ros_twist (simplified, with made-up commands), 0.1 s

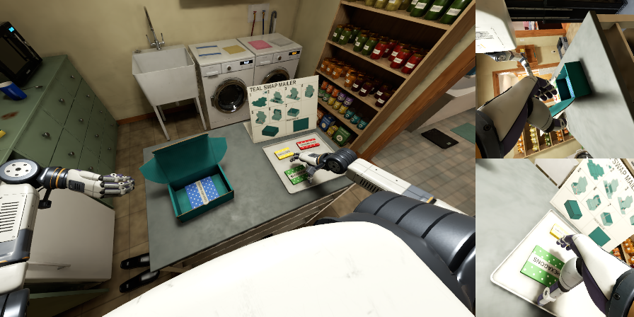R 380 -460 53, 0 0 -100, 100 1 0, 96, tips 15 -20 119, 21 112 121, 4 113 121, -13 113 118, -28 109 99. L 528 236 184, 40 -68 -62, 86 51 0, 57, tips 15 -11 125, 21 -83 125, 4 -83 125, -12 -83 122, -27 -86 109. Base. Head -23 53. Camera 119 -29 682, 56 -23 -80, -39 -92 0

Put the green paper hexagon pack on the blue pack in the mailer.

right_twist: {linear: {x: 0.005, y: -0.002, z: -0.069}, angular: {x: 0.00, y: 0.00, z: 0.00}}
right_gripper: {position: 0.096}
right_thumb: {thumb_x: 0.000, thumb_y: 0.000, thumb_z: 0.000}
right_index: {index_x: 0.000, index_y: -0.013, index_z: 0.009}
right_middle: {middle_x: 0.000, middle_y: -0.030, middle_z: -0.002}
right_ring: {ring_x: 0.000, ring_y: -0.022, ring_z: -0.002}
right_little: {little_x: 0.000, little_y: 0.000, little_z: 0.000}
left_twist: {linear: {x: 0.000, y: 0.000, z: 0.000}, angular: {x: 0.00, y: 0.00, z: 0.00}}
left_gripper: {position: 0.057}
left_thumb: {thumb_x: 0.000, thumb_y: 0.000, thumb_z: 0.000}
left_index: {index_x: 0.000, index_y: 0.000, index_z: 0.000}
left_middle: {middle_x: 0.000, middle_y: 0.000, middle_z: 0.000}
left_ring: {ring_x: 0.000, ring_y: 0.000, ring_z: 0.000}
left_little: {little_x: 0.000, little_y: 0.000, little_z: 0.000}
cmd_vel: {linear: {x: 0.000, y: 0.000}, angular: {z: 0.00}}
head: {pan: 0.00, tilt: 0.00}
